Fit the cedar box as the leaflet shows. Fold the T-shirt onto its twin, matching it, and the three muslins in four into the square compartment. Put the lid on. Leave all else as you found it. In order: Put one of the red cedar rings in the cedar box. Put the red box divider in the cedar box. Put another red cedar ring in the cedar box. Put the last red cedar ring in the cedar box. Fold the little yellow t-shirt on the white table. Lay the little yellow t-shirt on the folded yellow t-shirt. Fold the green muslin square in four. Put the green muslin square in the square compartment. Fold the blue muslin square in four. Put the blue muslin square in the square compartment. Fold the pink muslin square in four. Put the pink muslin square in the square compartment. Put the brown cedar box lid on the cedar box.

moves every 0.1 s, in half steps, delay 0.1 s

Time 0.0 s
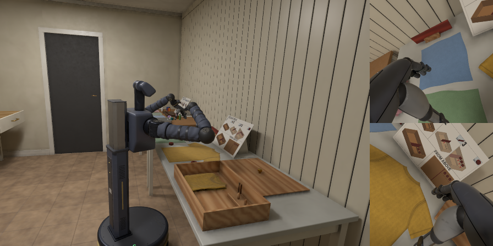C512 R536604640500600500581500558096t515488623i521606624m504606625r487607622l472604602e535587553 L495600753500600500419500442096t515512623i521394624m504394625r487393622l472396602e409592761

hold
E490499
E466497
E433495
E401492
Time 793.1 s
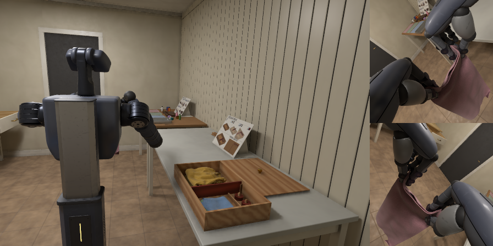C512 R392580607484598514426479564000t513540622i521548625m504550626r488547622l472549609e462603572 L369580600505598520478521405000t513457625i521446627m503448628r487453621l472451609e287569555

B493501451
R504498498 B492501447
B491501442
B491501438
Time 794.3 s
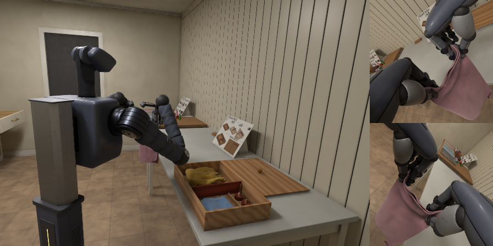C512 R464580571495598520479479595000t513539623i521549625m504549626r488547622l472549609e500603502 L442580579516598513426521436000t513457625i521446627m503448628r487453621l472451609e350569592

B488501417
B488501417
B489501418
B489501418
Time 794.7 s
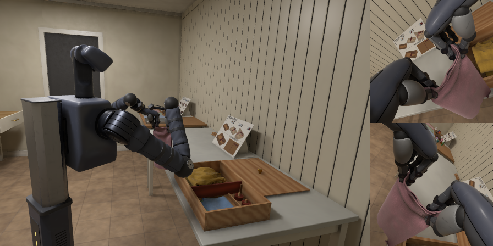C512 R483580548500598521501479598000t513539623i521549625m504549626r488547622l472549609e502603477 L463580561518598510413521454000t513457625i521446627m503447628r487453621l472451609e372569594

R500500500 B489501419
B489501421
B489501424
B489501427
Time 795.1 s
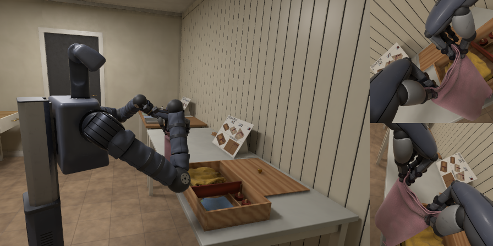C512 R497580519505598520525479595000t514540623i521549625m504549626r488547622l472549609e498603445 L481580536520598505405521477000t512457625i521447627m503447628r487453621l472451609e401569591

B490501430
B491501433
B491501436
B492501441
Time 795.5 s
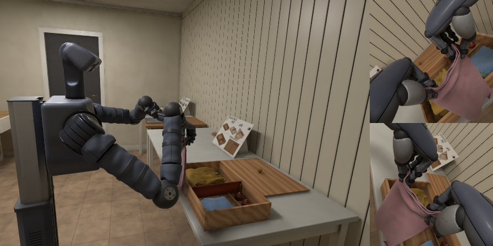C512 R503580489510598518547479586000t514540623i521549625m504549626r488547622l472549609e484603413 L491580509521598500402521501000t512457625i521447626m503447628r487453621l472451609e430569580

B493501446
R498500502 B493501451
L500500504 B494501455
B495501461
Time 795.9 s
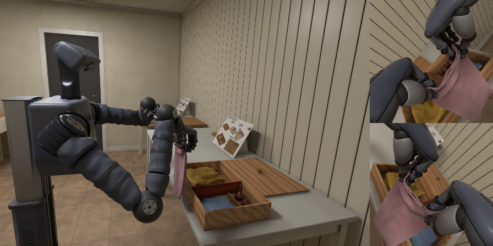C512 R503581471512598517558479579000t514540623i521549625m504549626r488547622l472549609e475603400 L494580492521598497403521514000t512457625i521447626m503447628r487453621l472451609e442569572

B495501467
B496501473
R500498502 B497501479
B498501484
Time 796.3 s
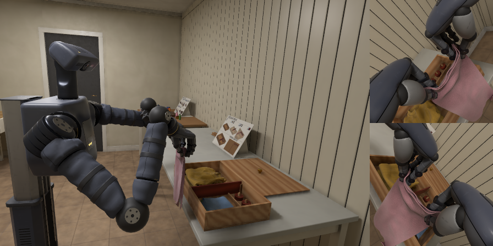C512 R501580458514598516566479572000t514540623i521549625m504549626r488547622l472549609e465603389 L495580480520598495405521524000t512457625i521447626m503447628r487453621l472451609e452569563

R500500504 L500500504 B499501490
R500500502
hold
R500500500
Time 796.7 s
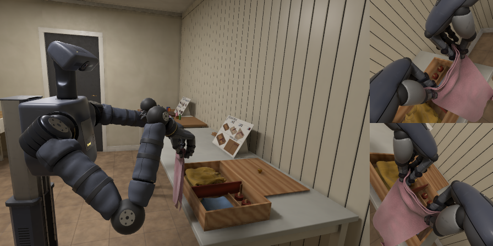C512 R501580456514598515567479571000t514540623i521549625m504549626r488547622l472549609e464603387 L495580479520598494406521526000t512457625i521447626m503447628r487453621l472451609e453569562

hold
hold
B500500500
E507499
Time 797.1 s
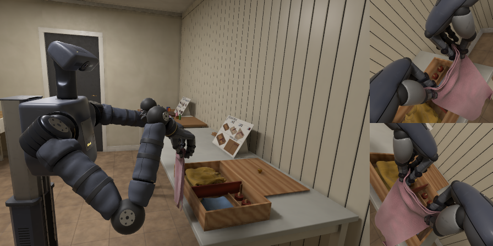C512 R501580456514598515567479571000t514540623i521549625m504549626r488547622l472549609e464603387 L495580478520598494406521526000t512457625i521447626m503447628r487453621l472451609e453569562

E529495
E557490
E577486
E576486
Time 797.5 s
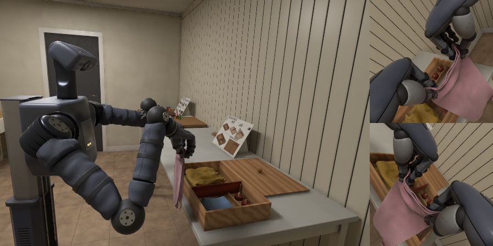C512 R501580456514598515567479571000t514540623i521549625m504549626r488547622l472549609e464603387 L495580479520598494406521526000t512457625i521447626m503447628r487453621l472451609e453569562

E554490
hold
hold
hold
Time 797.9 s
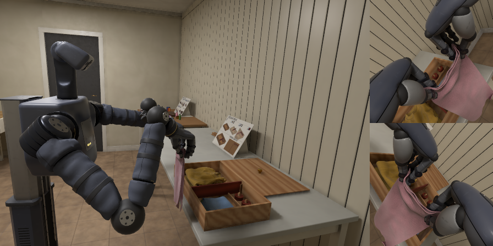C512 R501580456514598515567479571000t514540623i521549625m504549626r488547622l472549609e464603387 L495580479520598494406521526000t512457625i521447626m503447628r487453621l472451609e453569562

hold
hold
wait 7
R507508496 L506508495
R515518492 L513518491
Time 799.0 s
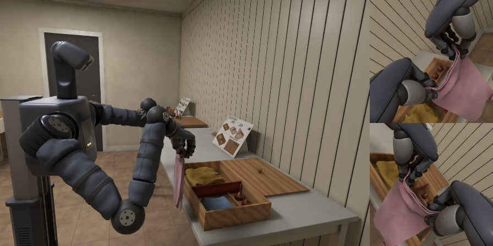C512 R502581456514598515567479571000t514540623i521549625m504549626r488547622l472549609e463603387 L495581478520598494406521526000t512457625i521447626m503447628r487453621l472451609e454570562

R523526486500498500500 L523528486500498500500
R530534484 L530534482
R536536486 L536536486
R540532491502500499500 L538534493501500498500
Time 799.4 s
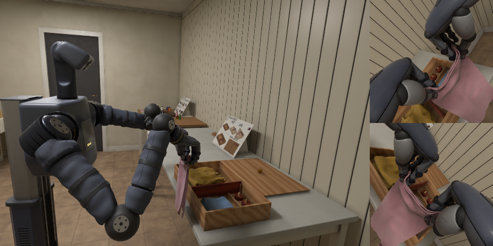C512 R507587453514598515566479572000t514540623i521549625m504549626r488547622l472549609e460605384 L501587475520598495405521525000t512457625i521447626m503447628r487453621l472451609e454572560

R541528502503498497500 L541530502499500496500t505476491i499517494m502511495
R543524509503498497500 L543524509497500495500t506472489i498519492m502512494
R545522511503500497500 L544522513499498496500t506468486i496520491m502513493
R547522512504502495500 L545520516500498494500t504475490i494514494m501511494
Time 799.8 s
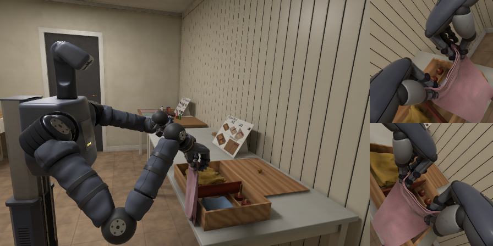C512 R518594454515597518565476572000t514540623i521549625m504549626r488547622l472549609e459607384 L511594476523597494406523524000t513457626i525449626m503448628r487453621l472451609e453577559

R547520512504500495500 L546520514498500493500t504477492i495513495m501511495
R547520512503500497500 L546520514t505476491i497516494e494506507
R546520514503500497500 L545520516499500496500t506472488i499518492m503512494e497502503
R544520513504500495500 L546518514498500493500t506468486i496520491m503513493e498504501
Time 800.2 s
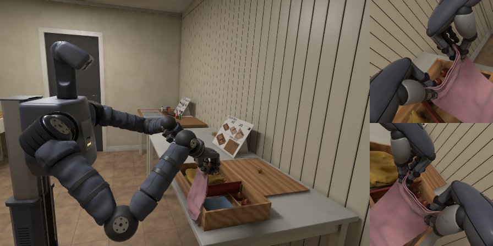C512 R527598456518596520565473571000t514540623i521549625m504549626r488547622l472549609e459607386 L521598479526596493407527524000t512457625i523449626m501448628r487453621l472451609e452578560

R545518511506500495500 L544520513498500493500t507464483i496521490m503514492
R545518511506500495500 L542518513t507468486i498520492m504512494
R542518513 L540518512499500496500t507464483i496521490m503514492
R541518510503502497500 L540518512498500493500t506461481i496523489
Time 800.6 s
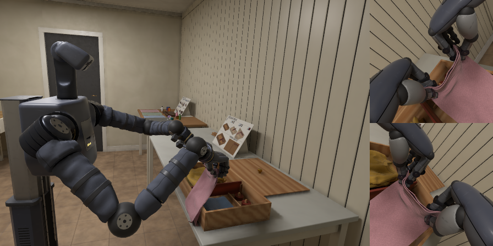C512 R537602459520595523564469571000t514540623i521549625m504548626r488547622l472549609e461607390 L531602482529595492408530524000t513457625i522448626m505447628r487453621l472451609e452579559

R541516510504502495500 L540518512498500493500t507462481
R538514512504500495500 L538516512497500495500t506469486i496519491m504512493
R538514512506500495500 L538514512500500494500t506470487i497519492m504512494
R539516510506500495500 L538514512500500494500t505478492i497515494m503510495
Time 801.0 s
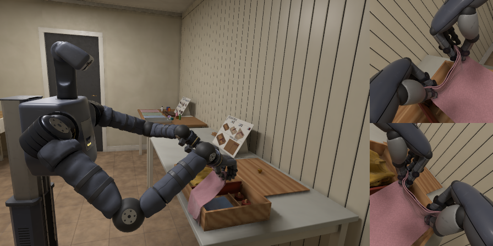C512 R547606462523594526563465569000t514540623i521549625m504548626r488547622l472549609e463605394 L541606485534594491409535524000t512456625i522448626m503448628r487453621l472451609e452582558

R539516510504500495500 L538516512497500495500
R538516512504500495500e511488512 L538516512497500495500t505478492
R536514511e516480503 L536516511499500496500
R535514508503500497500e515480505 L534514510500500494500
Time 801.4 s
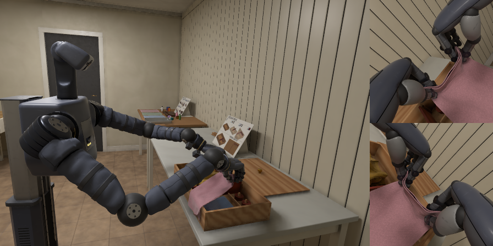C512 R555610465526592528562462568000t514540623i521549625m504548626r488547622l472549609e465604397 L549609487537592490411538523000t512457625i521447626m502448628r487453621l472451609e453583556

R535512508506500495500e515480505 L534512510498500493500
R533510510e515478505 L533510510
R531506507503502497500e514480508 L531508509499500496500
R531504509504502495500 L531506509500500494500
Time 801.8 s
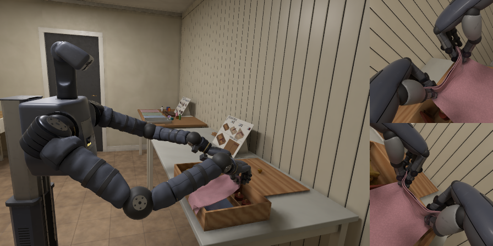C512 R564612467528591531561458567000t514539623i521549625m504548626r488547622l472549609e469598398 L557612489541591489412542523000t512457625i521447626m502448628r487453621l472451609e455583552

R529506509503500497500 L529506509499498496500
R527504508503500497500 L527504508499498496500
R522504504503500497500 L521502506499500496500
R514502502 L513502506
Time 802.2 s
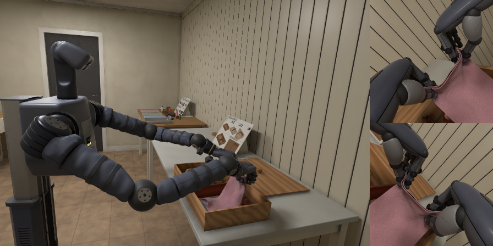C512 R569613469530590533560456566000t514539623i521549625m504548626r488547622l472549609e471595402 L563613491543590489413544522000t512457625i521447626m502448628r487453621l472451609e456583550

R506500502 L506500502
hold
hold
hold
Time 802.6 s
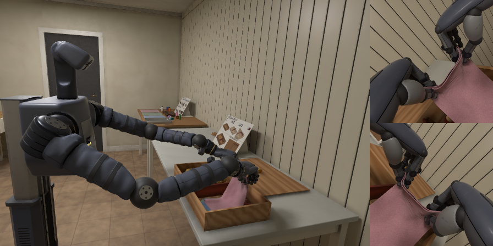C512 R571613469530589533560455566000t514539623i521549625m504548626r488547622l472549609e472594404 L564613491544589489414545522000t512457625i521447626m502448628r487453621l472451609e456583549

hold
hold
R494506498 L494506498
R489512497 L489512497498498499500
R481520492502498501500 L481520494
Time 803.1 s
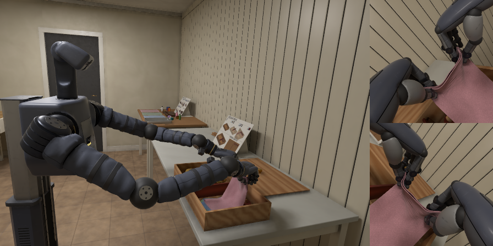C512 R570614469531589533560455566000t514539623i521549625m504548626r488547622l472549609e472594403 L564614491544589489414545522000t512457625i521447626m502448628r487453621l472451609e456584549

R478526491 L476526491500498500500e488518507
R478528491500498500500 L474528490
R478528491498496499500 L476528491501498502500
R478528491498496501500 L476526491
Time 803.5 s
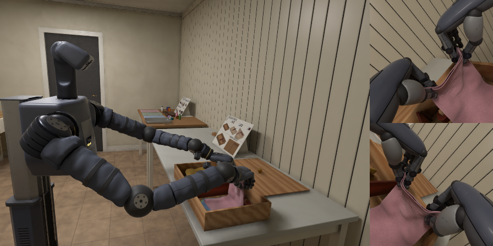C512 R565620467530589534559455567000t514539623i521549625m504548626r488547622l472549609e467601399 L558620489544589489413545521000t512457625i521447626m502448628r487453621l472451609e453589550

R478526491 L476526491501498502500
R478524491497498503500 L478526491501496502500
R480522492 L478522489501498504500
R480520492497498503500 L478520491
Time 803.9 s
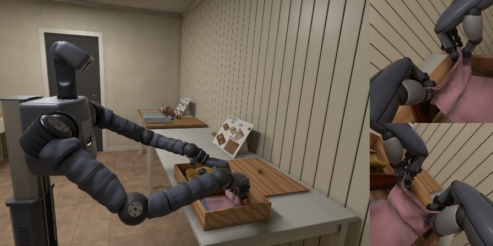C512 R560626465528590533558457569000t514539623i521549625m504548626r488547622l472549609e464604396 L553626487542590491412543519000t512457625i521447626m502448628r487453621l472451609e450593550

R480520492 L477518493501498504500
R480516492497498503500 L479518494501498504500
R480514492 L480516490501500504500
R479514494497500503500 L480514492501500504500
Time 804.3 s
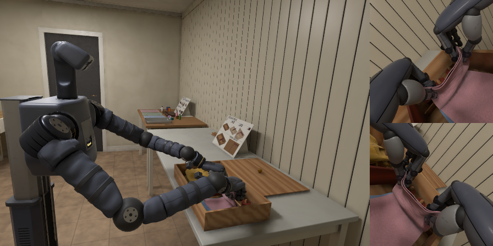C512 R556629463526591531558460570000t514539623i521549625m504548626r488547622l472549609e462606394 L549630486540591492411541519000t512457625i521447626m502448628r487453621l472451609e449595550

R479514494497500503500 L478512491501498504500
R480514492497498503500 L477512493501498504500
R479512494497498503500 L480512492501500504500
R485508495 L485510493e499500504
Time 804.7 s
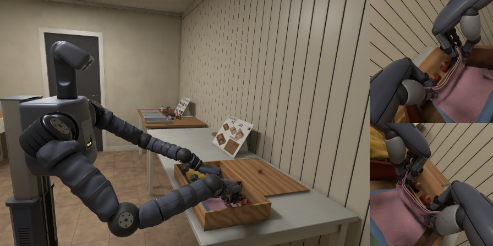C512 R551633461523593529559463572000t514540623i521549625m504548626r488547622l472549609e459609391 L543633484536593493409537518000t512457625i521447626m502448628r487453621l472451609e447598550

R490508497498500501500 L489508497
R494504498 L494504498499500502500
R498500499
hold
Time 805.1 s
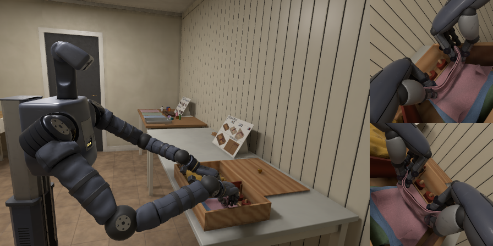C512 R549634461523593528559464572000t514540623i521549625m504548626r488547622l472549609e458610390 L541635483535593493408536518000t512457625i521447626m502448628r487453621l472451609e447598551

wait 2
Rt505531485
Rt504523490i498485493m501494496r499505500l499504501 Lt504485495i499510496m502505496r500496501l499496501
Rt502503498i500503499m500509499r499515501l498511501 Lt504503499i500496499m501491499r499486502l498488501
Rt501485502i500517501m500517500r499519500l499522501 Lt504516499i500484500m501481500r498475502l500477500
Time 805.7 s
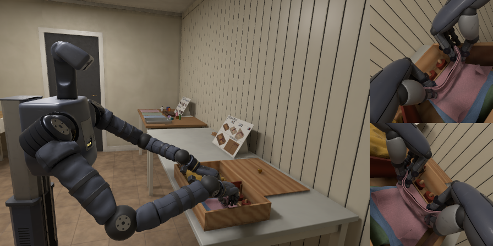C512 R549634461522593528559464572000t513540623i521551626m504551626r487552622l471553610e458610390 L541634483535593493408536518000t511457625i521447626m503445627r487448622l471447610e447598551

Rt502481502i500520501m500519501r500520500l500518500 Lt504522499i500481500m501486499r500481500
Rt501481502i499519500m500514500r501511499 Lt502520499i500483499m501488498r502491499
Rt500492500i500509499m500508499r501507499l502506499 Lt500510500i500493499m501495498r502496498l501495499
Ri500503499 Lt500503500l501497500
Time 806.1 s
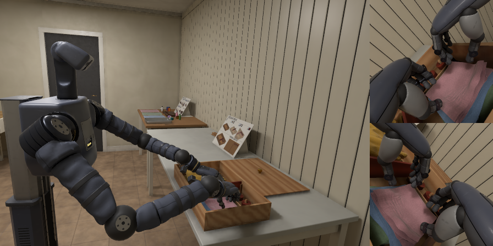C512 R549634461522593528559464572035t515521624i521572625m504570625r487571622l472571610e458610390 L541634483535593493408536518036t516479624i521428625m504428625r488430622l472427609e447598551

Lt499500500i500501500
hold
Lm500501500
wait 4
R496500499 L496500499
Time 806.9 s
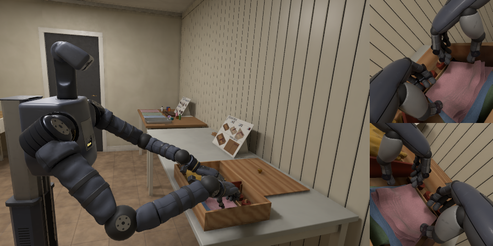C512 R549634461522593528559464572036t515521624i521572625m504572625r488573621l473574609e458610390 L541634483535593493408536518035t515479624i521429625m504429625r488428621l473425609e447598551

R494500498 L494500498
R489500497498500501500 L490500499501498502500
R484500497495500503500 L484500497503498505500
R482500499497500503500 L482500497501500504500
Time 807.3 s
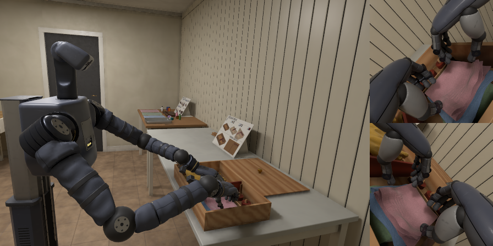C512 R547634460522594526559466573036t515521624i521572625m504572625r488573621l473574609e457611389 L539634482533594494408534518035t515479624i521429625m504429625r488428621l473425609e447598551

R482500497497500503500 L482500497501500504500
R482498497497500503500 L482498497501500504500
R480496496497500503500 L480496496501500504500
R478490497495500503500 L478490497500500506500
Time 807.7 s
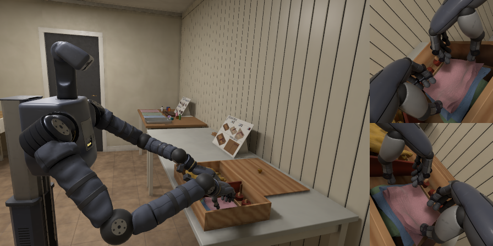C512 R543634460520595524560469573036t515521624i521572625m504572625r488573621l473574609e456611387 L535634482531595494407531518035t515479624i521429625m504429625r488428621l473425609e446598552

R478484497495500503500 L476482497502500507500
R482468497497502503500 L483464501501502504500
R490448497497504503500 L493448508501504502500
R499434498497508503500 L500436515501504502500e513462521
